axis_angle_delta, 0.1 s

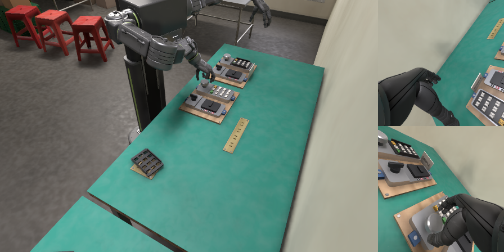R 315 82 79, 1 -1 -100, 80 60 0, 54, tips 13 6 104, 20 73 106, 6 72 105, -8 33 54, -18 33 49. L 328 465 264, 0 0 -100, -100 0 0, 81, tips 13 10 103, 18 -89 104, 3 -90 105, -11 -90 102, -24 -88 86. Base. Camera 985 -664 763, -51 48 -72, 69 73 0

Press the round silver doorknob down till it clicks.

right position: 0.0 0.0 0.5; rotation: -0.83 0.12 0.54 0.1; gripper: 5.5; thumb: 0.0 0.0 0.0; index: 0.0 0.0 0.0; middle: 0.0 0.0 0.0; ring: 0.0 0.0 0.1; little: 0.0 0.0 0.0
left position: 0.0 0.0 0.0
base: 0.0 0.0 0.0
